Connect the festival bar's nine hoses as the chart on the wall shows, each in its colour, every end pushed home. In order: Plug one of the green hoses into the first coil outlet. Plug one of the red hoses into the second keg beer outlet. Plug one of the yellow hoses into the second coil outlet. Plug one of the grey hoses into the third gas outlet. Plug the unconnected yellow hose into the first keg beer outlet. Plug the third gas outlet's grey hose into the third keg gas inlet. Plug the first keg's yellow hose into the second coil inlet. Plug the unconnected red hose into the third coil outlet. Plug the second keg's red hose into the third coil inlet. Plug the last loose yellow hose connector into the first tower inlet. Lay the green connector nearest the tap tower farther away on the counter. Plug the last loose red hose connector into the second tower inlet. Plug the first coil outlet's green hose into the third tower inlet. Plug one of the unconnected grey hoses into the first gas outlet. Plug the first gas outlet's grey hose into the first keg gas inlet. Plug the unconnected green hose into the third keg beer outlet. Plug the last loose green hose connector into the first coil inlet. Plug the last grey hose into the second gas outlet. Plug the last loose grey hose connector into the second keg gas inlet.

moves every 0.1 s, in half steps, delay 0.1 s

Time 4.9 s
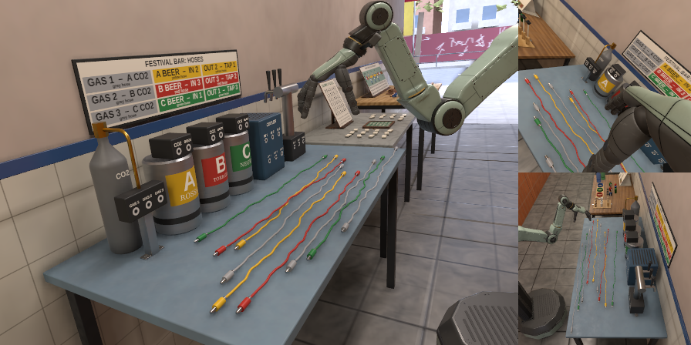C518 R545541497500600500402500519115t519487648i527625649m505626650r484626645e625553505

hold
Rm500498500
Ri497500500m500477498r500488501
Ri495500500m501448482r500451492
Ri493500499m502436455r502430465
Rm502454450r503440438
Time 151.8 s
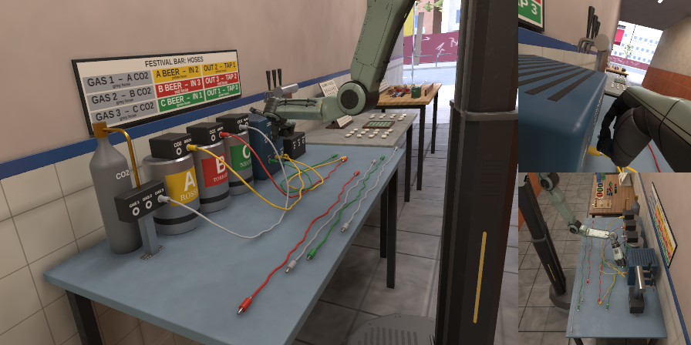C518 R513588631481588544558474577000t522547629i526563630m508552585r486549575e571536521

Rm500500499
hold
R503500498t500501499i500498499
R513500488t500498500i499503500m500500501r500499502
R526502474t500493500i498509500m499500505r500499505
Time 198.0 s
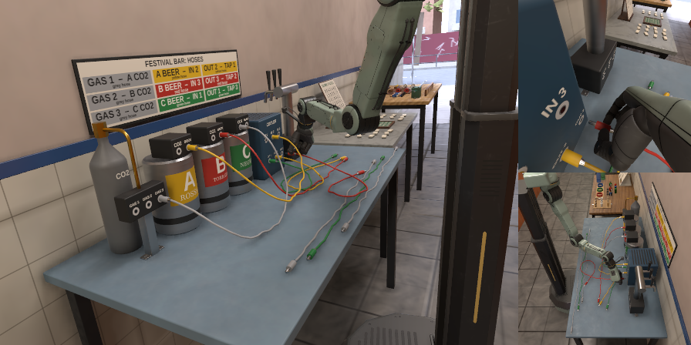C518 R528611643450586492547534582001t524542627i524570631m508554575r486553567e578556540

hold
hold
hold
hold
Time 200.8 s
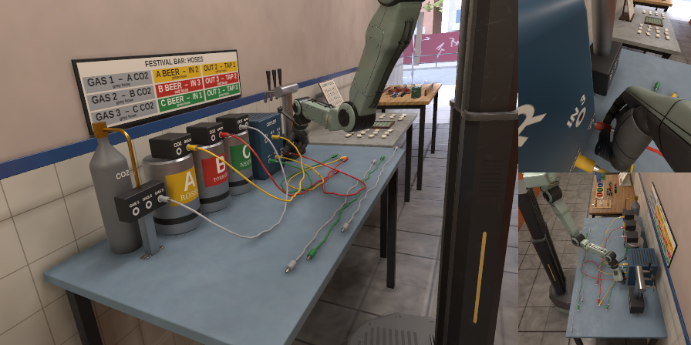C518 R522611646449586493547534581001t522542627i525570630m508554576r486552567e575554543

Rt503520489i503480487
Ri504480488
hold
hold
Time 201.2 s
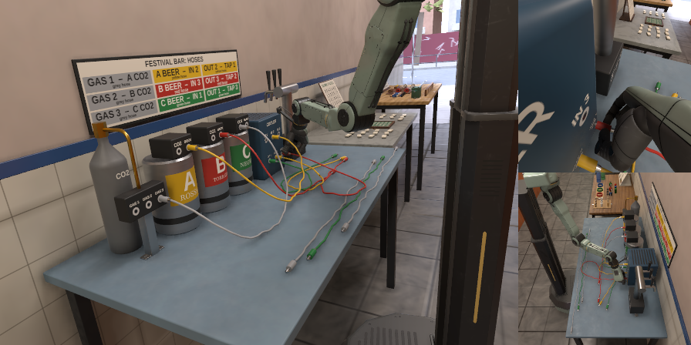C518 R522611646449586493547534581001t523542627i525570630m508554576r486552567e575554543

hold
hold
hold
hold
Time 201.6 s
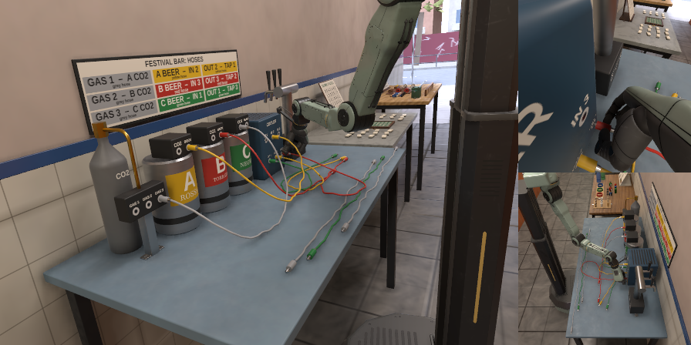C518 R522611646449586493547534581001t523542627i525570630m508554576r486552567e575554543

hold
hold
hold
hold
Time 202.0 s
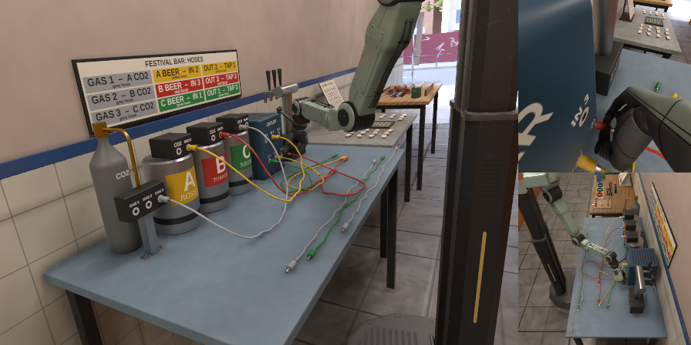C518 R522611646449586493547534581001t523542627i525570630m508554576r486552567e575554543

R496498501
R494498502
R487496507
R481496511
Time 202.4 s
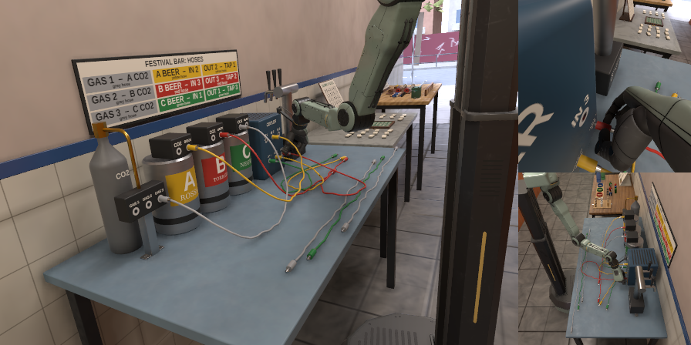C518 R522611646449586493547534581001t523542627i525570630m508554576r486552567e575554544

R475496510
R471496511
R469498512
R470498514t505519490
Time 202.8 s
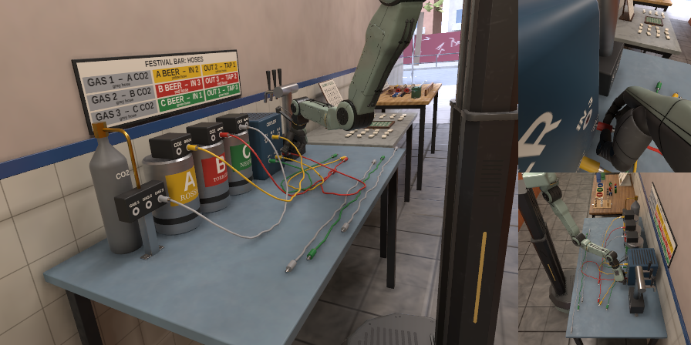C518 R521611646449586493548535581000t520543627i525570630m508554576r486552567e573553545

R473496514
R477494512
R486496505
R497498500
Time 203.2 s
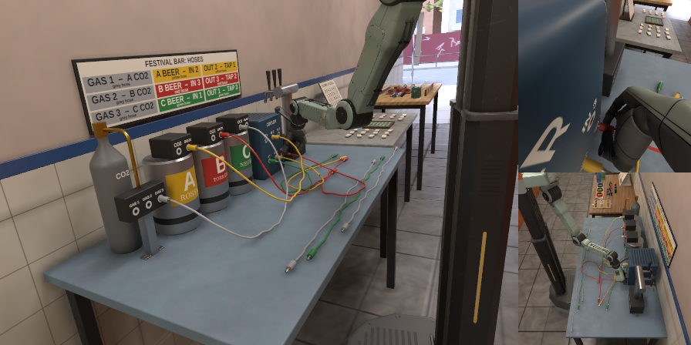C518 R520611647448585494548535581000t517543626i525570630m508554576r486552567e573552546

R502500496
R505502494
R504502495
R503502498500500500500
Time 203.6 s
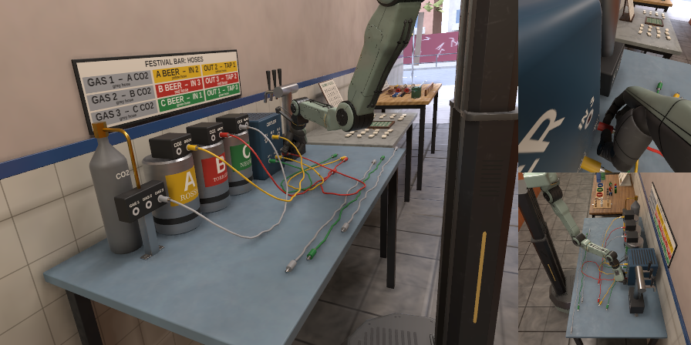C518 R520611646448585494547534581000t520543627i525570630m508554576r486552567e574554544

hold
hold
R502496499498500494500t504518490i503481488
R502490499496500491500t504519490i503480488
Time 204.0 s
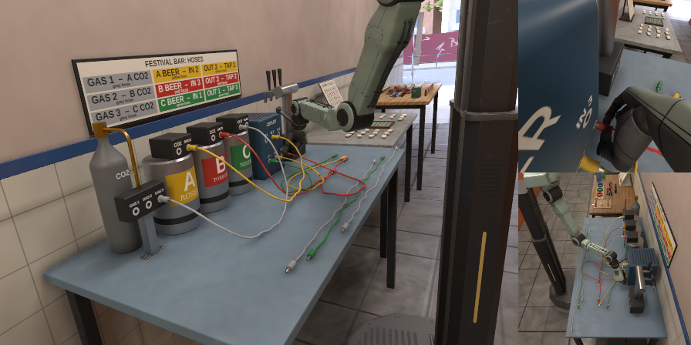C518 R521612646448585494547534581000t520543627i525570630m508554576r486552567e574554544

R495492503
R487494509i504480487
R479494508
R473496507
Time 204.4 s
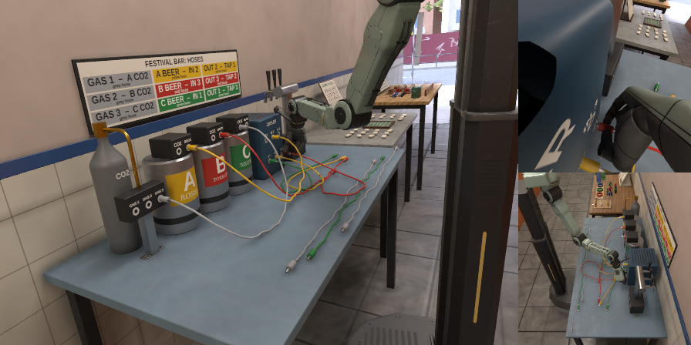C518 R521611647452587492549534580000t518543627i525570630m508554576r486552567e573552546

R471498511
R469498515
R469494515
R474492511
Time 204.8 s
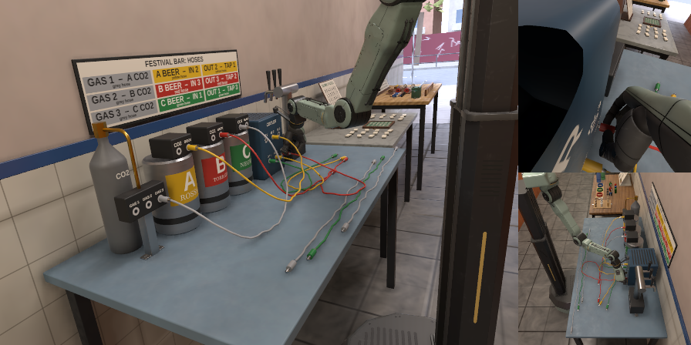C518 R520611647452587492550534580000t515543626i524570630m508554576r486552567e572551547

R488494504
R500496497
R507498495
R507500493
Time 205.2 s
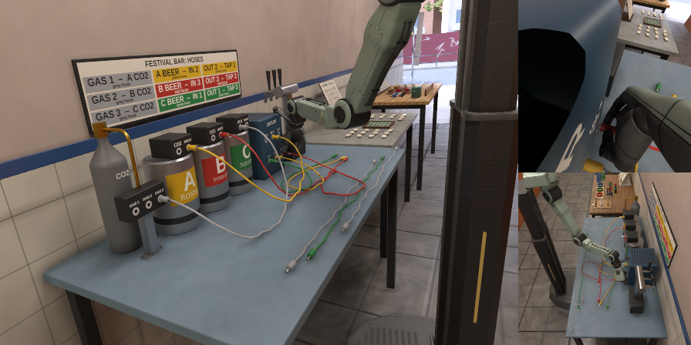C518 R520611647451587493549534580000t517543626i524570630m508554576r486552567e572552546

R507500493
R507500495
R504500499
hold
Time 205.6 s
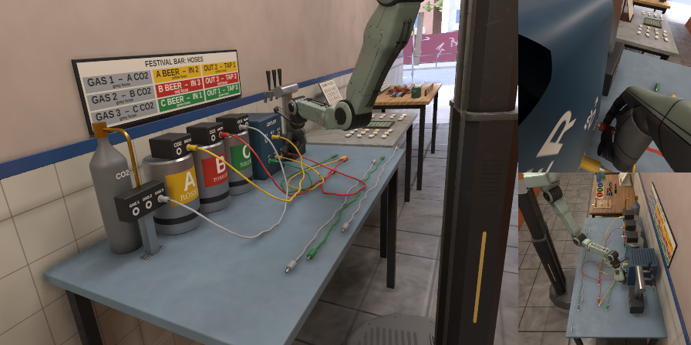C518 R521611646452587493549534581000t518543627i524570630m508554576r486552567e573553545

R502498499
hold
R500498497
hold
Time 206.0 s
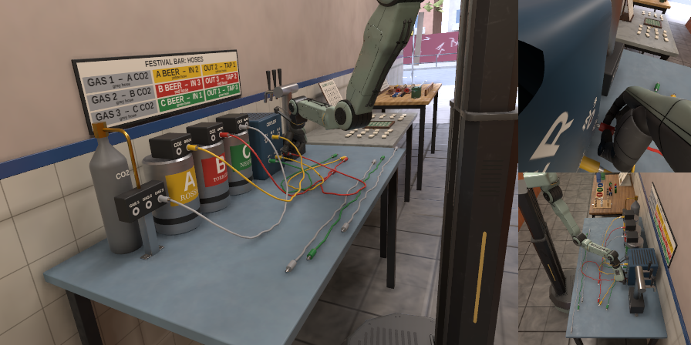C518 R521611646452587492549534581000t518543627i524570630m508554576r486552567e573553545

R498498501
R496498505
R495498503t505516492i504483490m500500499r500500499
R494498502t505515493i503484491
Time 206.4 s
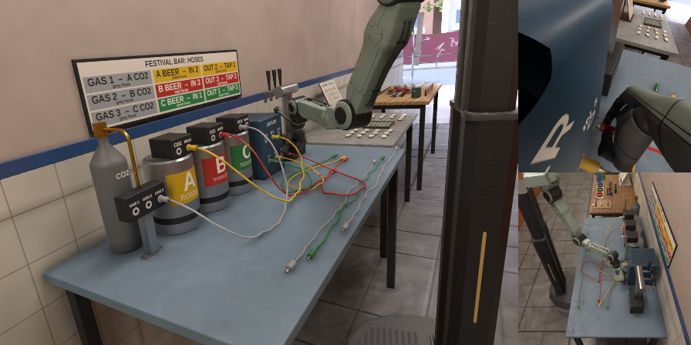C518 R521611646452587492549534580000t518543627i524570630m508554576r486552567e573552546

R494500502t506517491i504482489
Rt506519490i504480487
Rr500500501
hold
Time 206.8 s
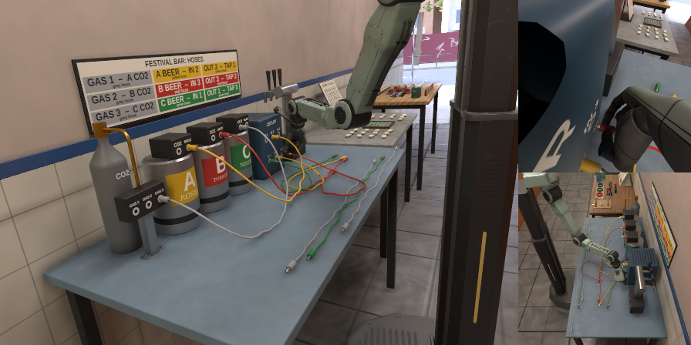C518 R520611647452587492549534580000t517543627i525570630m508554575r486552567e573552546

Rt506518490i504481488
Rt503509496i502490495
R499498498t500499500i500499500r500500499
R500498497i499500500
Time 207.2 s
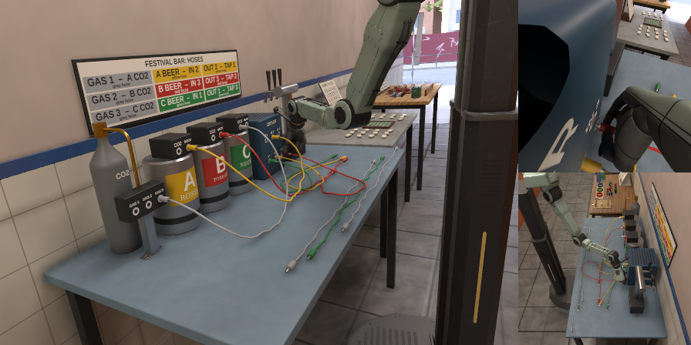C518 R520611647452587493549534580000t517543627i525570630m508554575r486552568e572552546

Ri500501500
R508502494t500500499
R521504488t500499499i500501499
R528506485t500496500i499504499
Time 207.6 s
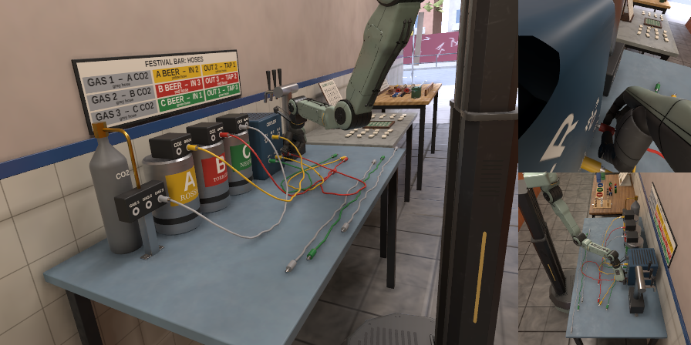C518 R521611646452587493549534581003t517541627i524572631m508554575r486552567e573553545

R530506484t500496500
R521504488t501497501m500499502r500499502
Rt503499501m500499507r500498506
R500500500t504500502
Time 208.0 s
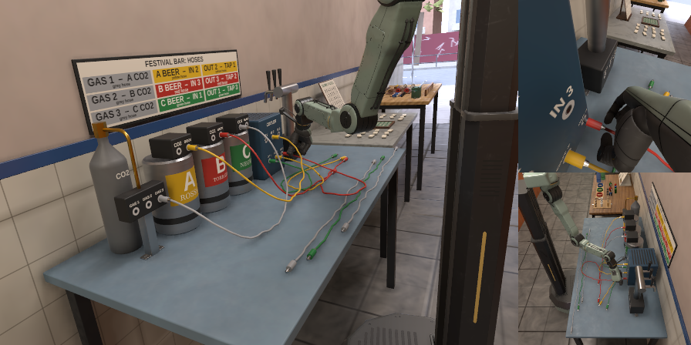C518 R527612643452587493549534581009t517537627i524576630m508554575r486551567e576555541

Rt504500501m500500507r500499507
Rt503499501i500500501m499500509r500499508
Rt502503501i500497501
R502500499t501505500i501496500
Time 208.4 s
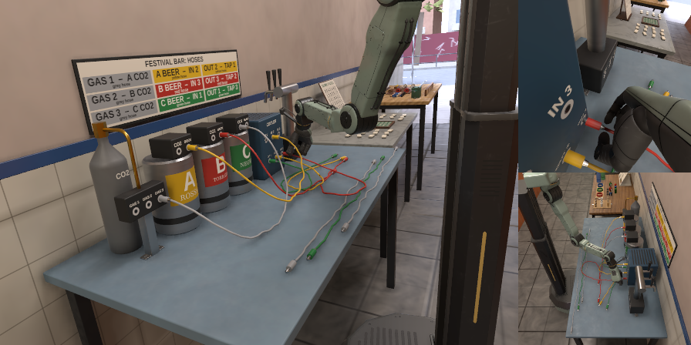C518 R527612643452587493549534581009t521536628i524576630m508553585r486549576e576555541

Ri500495500m500500501
R503500498i501495500
R502500499i501495500
Rt500502500i501495500
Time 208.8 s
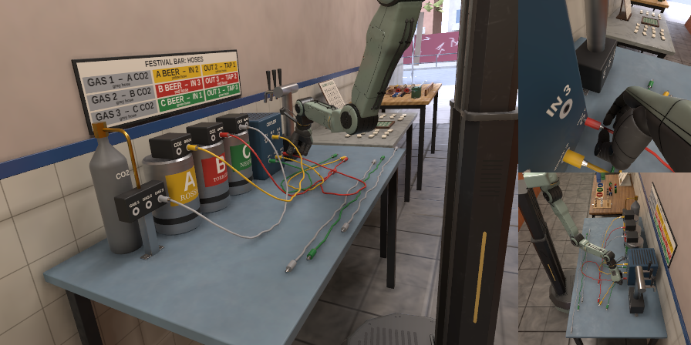C518 R527612643452587493549534581002t522541628i524571631m508553589r486549579e577556541

R498500501t500503500i500495500
R497500502t500504500i500495500
R494500502t500504500i501495499
R494498502t500501500i500498499
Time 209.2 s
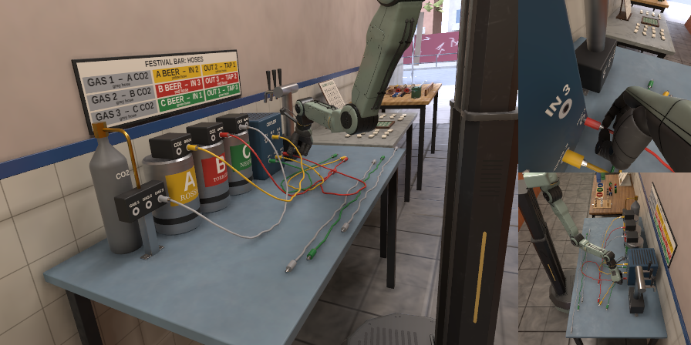C518 R527613643452587492549534581000t522543629i525566631m508553589r486549579e576555541

R488498504t501506497i501493496m500500498r500500498
R480496507t502510495i502489494m500500496r500500496
R477496512t503513494i503487493
R473494517m500500496r500500497
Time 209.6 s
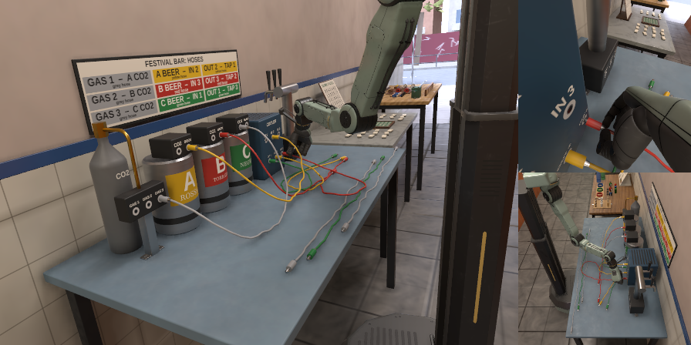C518 R526613643452587492549534580000t520544628i525565631m508553587r486549577e576555542

R468494518m500500496r500500497
R467496516t505511495m500500496r500500497
R465496513m500500496r500501497
Rm500500496r500501497
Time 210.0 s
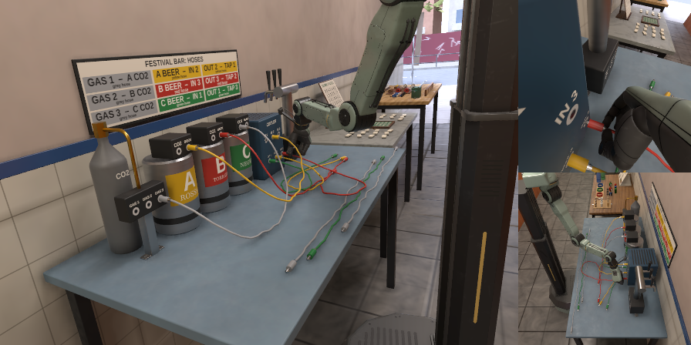C518 R525613644452587492550534580000t517545627i525565631m508553582r487549573e575554543

hold
Rm500500497r500501497
Rr500501497
R473496510t506508496i502490494m500500499r500500499
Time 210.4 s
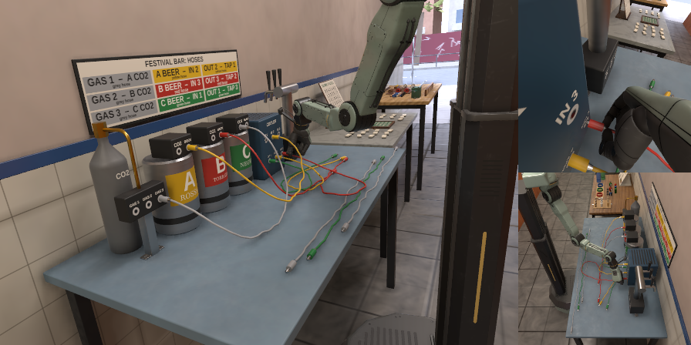C518 R525613644452587493550534580000t517545627i525565631m508553578r486550570e575554543

R483496507t506501499i501499497m500500502r500499505
R492496506t504494501i499508499m500499509r500500508
R500498503t504491502i499510500m500499507r500500508
R503498500t504491503i498510501r500499506
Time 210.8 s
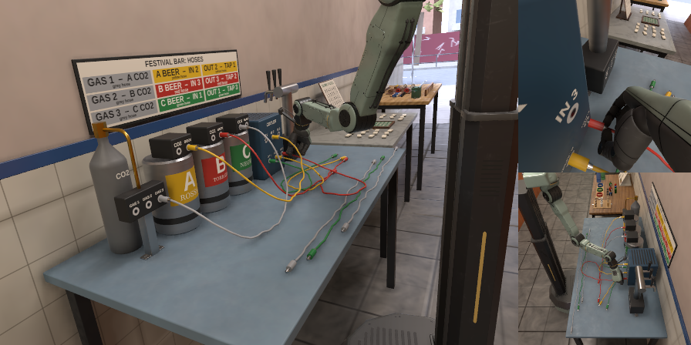C518 R525612644451587493549534580000t519544626i525568630m508552580r487550573e575555542

R509500496t503493502m500500503r500498504
R509500496t501498500i500501500m500501505r500499502
R508500494t500501500m500501505
hold
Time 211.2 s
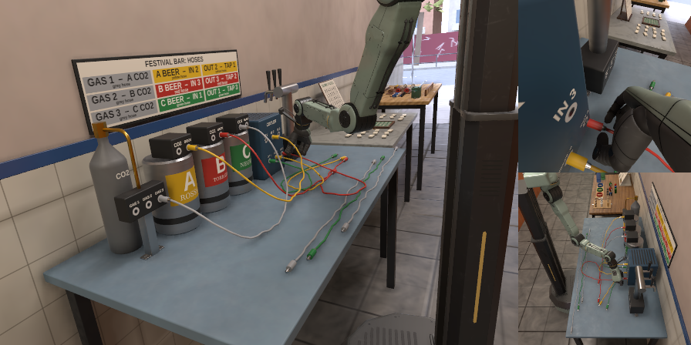C518 R526612644452587493549534581011t523534629i523578631m508552587r487548579e576555542

hold
R499500498t499500500
R501502494t499503499i500496500
R501502492t500504499i501495500
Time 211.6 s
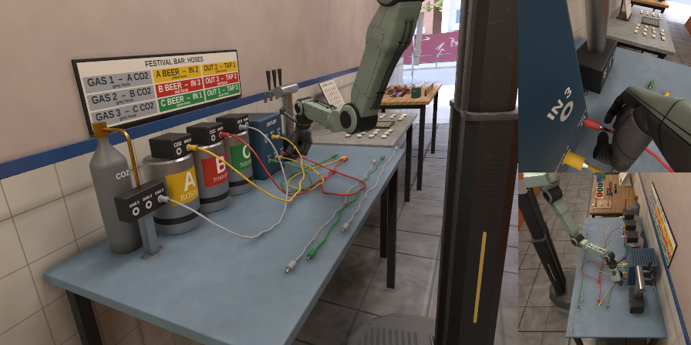C518 R527612643452587493549534581009t522536629i524577630m508553590r487548580e576555541

R503502493t500504500
Ri500495500
Ri500495500
Rt500502500i500495500
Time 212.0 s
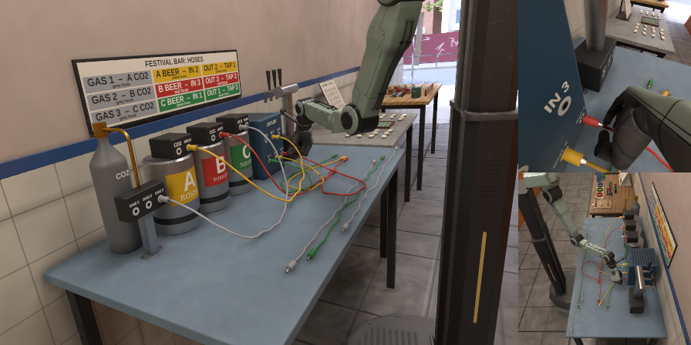C518 R527613642452587493549534581003t522540629i524572631m508553590r487548580e577556540

R498498501t500503500i501495500
R497498502t500504500i501495500
R494498502t500504500i501495500
R492498503t500505499i500495499
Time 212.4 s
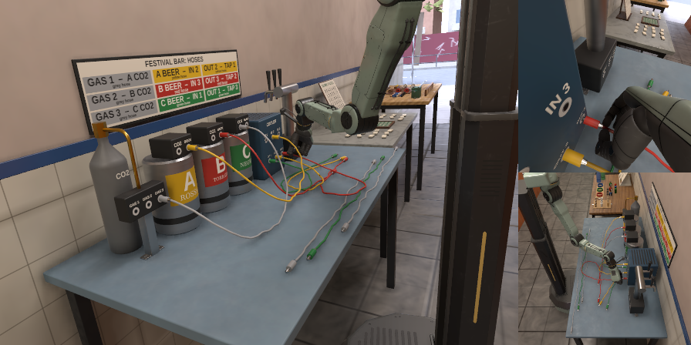C518 R527613643452587493549534581000t522543629i525566631m508553590r487548580e577556541

R485496506i500499499
R474496509t501505497i501494497m500500499
R472494515t503513493i503486492m500500497r500500497
R472494520t506520488i505478486m500499496r500500496
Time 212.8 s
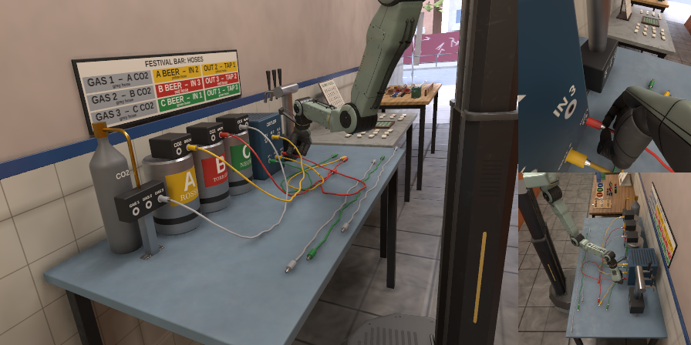C518 R525612643452587492549534580000t519544629i525566632m508553590r487548580e575555542

R470494519t507522487i505477484m500500496
R469496512m500500496r500500497
Rm500500496r500500497
Rm500500496r500500497
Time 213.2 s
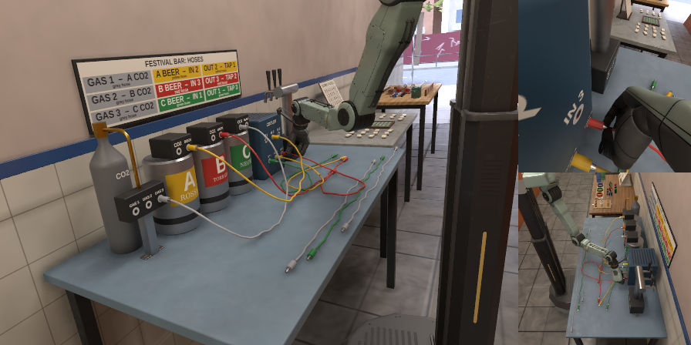C518 R524613644452587492550534580000t518546626i525565631m508553585r487548575e574554544

R469494512m500500496r500501497
Rm500500496r500501497
R471492511t508520490i505478486
R480494510t506514494i503485491m500500501r500499501
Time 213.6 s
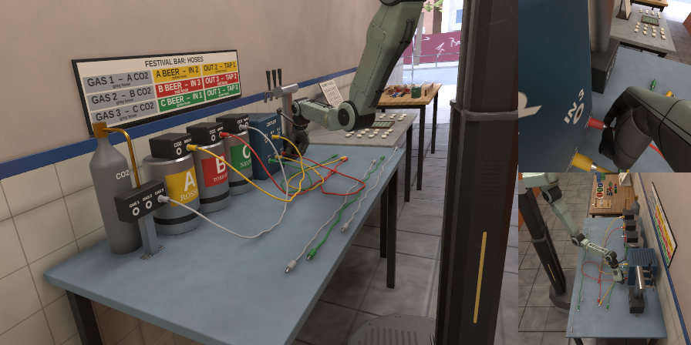C518 R524613644451587493550534580000t518546626i525565630m508553579r487549571e574554544

R489494505t505501499i500499497m500498505r500499506
R497496502t504492502i499510500m500500509r500499507
R503496498t504490502i499511500m500501506r500500507
R505496497t504490503i499510501m500501505
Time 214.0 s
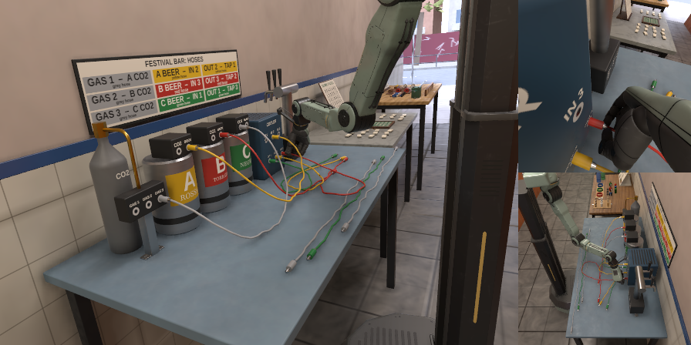C518 R523612644451587493549534580000t520544627i525568630m508551584r487548576e575554543

R509500496t501496501i499505500
R512496499i499500500m500500503
R510492500t499501500i500498500
R508488501
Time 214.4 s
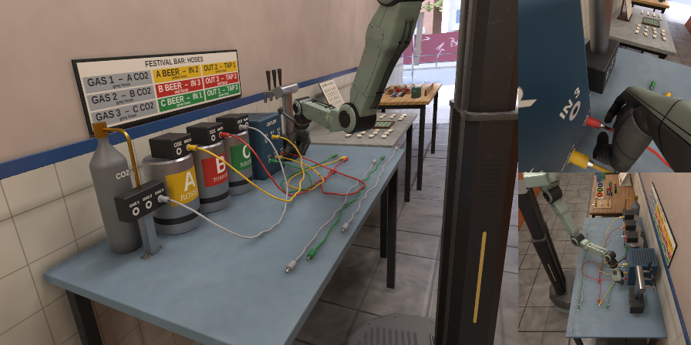C518 R525612644452587493549534581010t523536629i523578631m508552589r487548580e576555542

R512482499t500501500
R523472501
R538462505500504500500
R555452515500516497500
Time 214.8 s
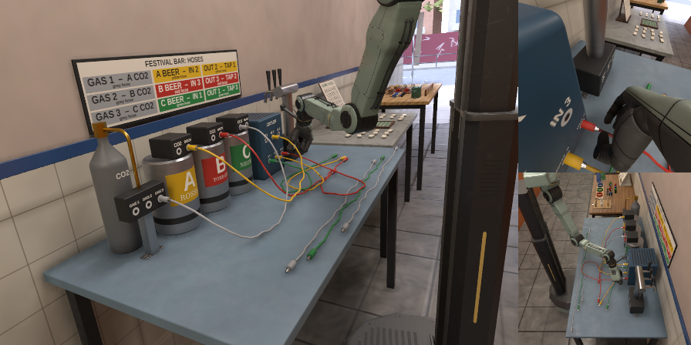C518 R528607644452587493549534581008t522537629i523576631m508552590r487548580e577555542

R567446526503528493500
R576450531504538492500
R580464529505544489500
R580480519505548487500
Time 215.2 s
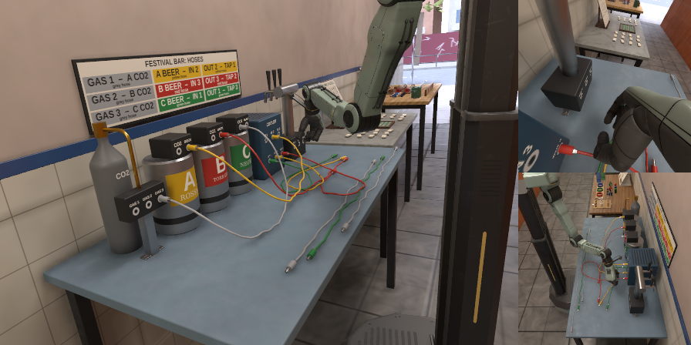C518 R543597649454589504564530570008t522537629i523576631m508552590r487548580e579555543

R577494509507550485500
R574508497508550484500
R571520486508550484500
R569530476508550484500
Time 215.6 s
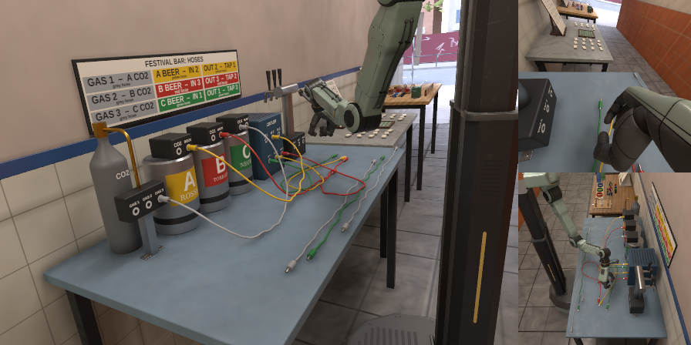C518 R561595652468592523588520543008t522537629i524576631m508552590r487548580e580555542

R568536471510550483500
R567546470510548483500
R565552471510546483500
R555554480510540486500
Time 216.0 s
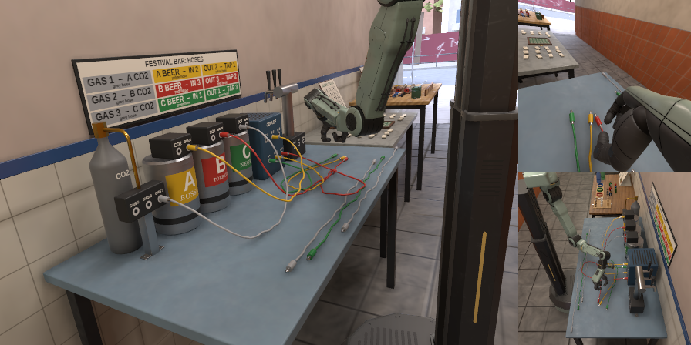C518 R577603647490592537599508509008t522537629i524576631m508552590r487548580e581557538

R543554491508532487500
R530548504504522492500
R517538510502510496500
R510526510
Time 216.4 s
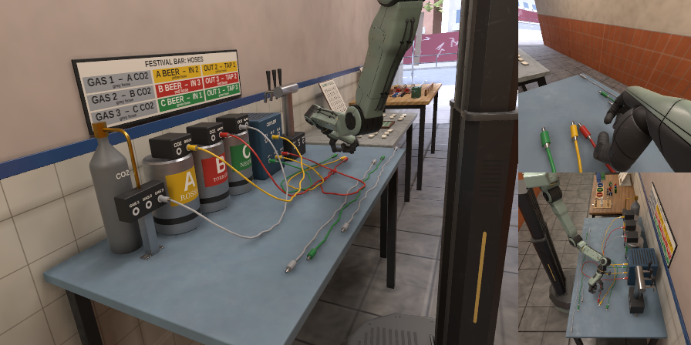C518 R587614646507590543599500485008t522537629i524576631m508552590r487548580e580556541

R505514507
hold
R500502500
hold
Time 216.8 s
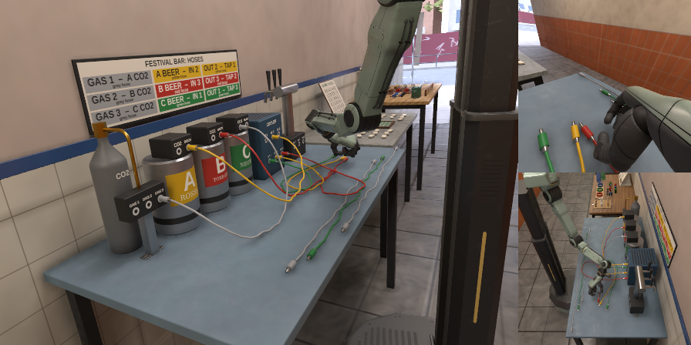C518 R589618647508590543599499484008t522537629i524576631m508552590r487548580e580555543

hold
hold
R501510512
R502522523
R502530530500502500500
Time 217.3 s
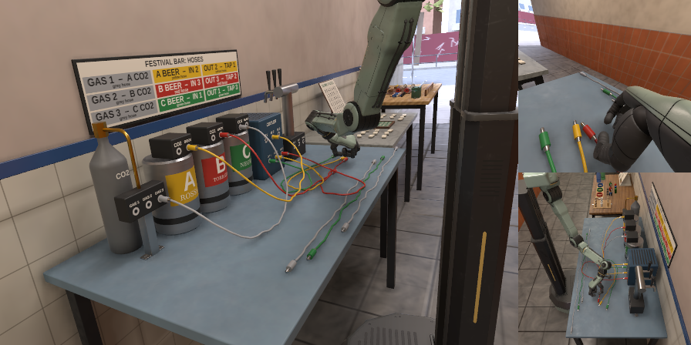C518 R589619649508590543599499484008t522537629i524576631m508552590r487548580e579554544

R503534532
R501532526
R502526516
R501518509
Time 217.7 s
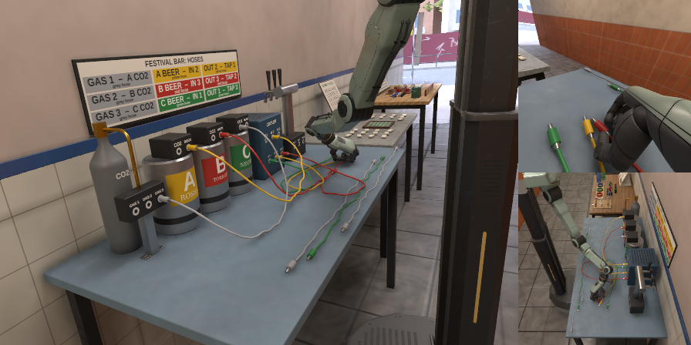C518 R589627655509590543598499483008t522537629i524576631m508552590r487548580e577549554

R501512504
hold
R502508499
hold
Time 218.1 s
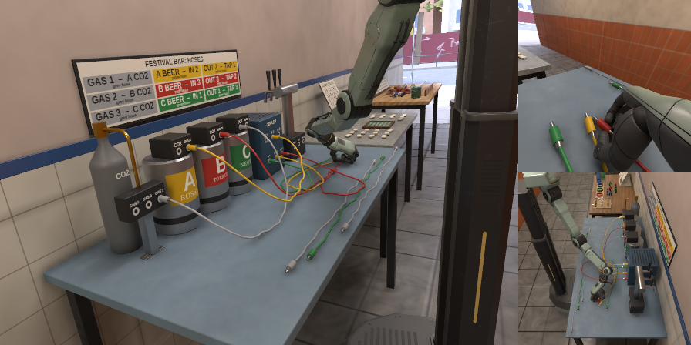C518 R590628656508590544599499483008t522537629i524576631m508552590r487548580e577547557

hold
Rt500502500i501496500
Rt500503500i501495500
Ri501495500
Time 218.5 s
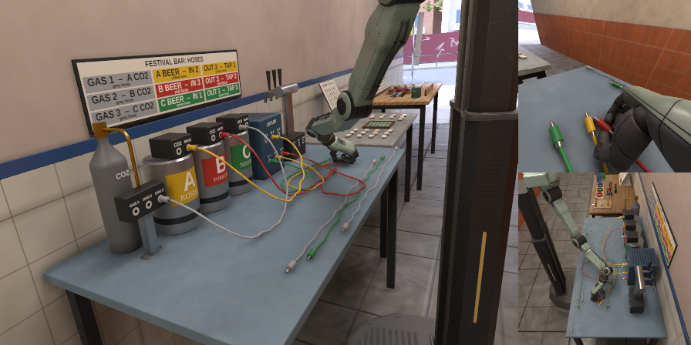C518 R589628656508590544599500483007t523538628i524574631m508552590r487548580e577547556

Rt500503499i500496498m500500499
Rt501513495i502488494m500500497r500500497
Rt502521490i503481488m500499496r500500496
R503506500t502523488i504481488m500500496
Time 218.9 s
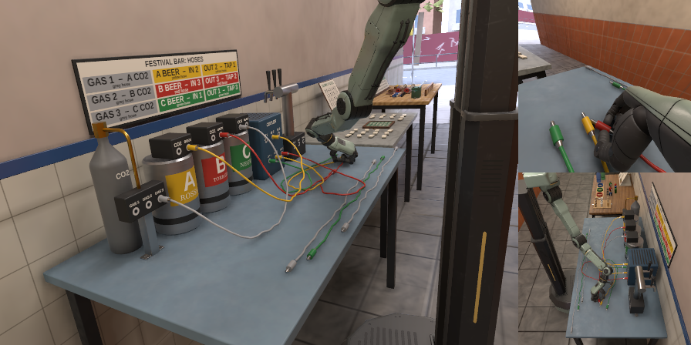C518 R589628656508590544599500483002t523540628i525569629m508552588r487548578e577547556

Rt503522489i503481488m500500496r500500497
Rm500500496r500500497
Rm500500496r500500497
Rm500500496r500501497
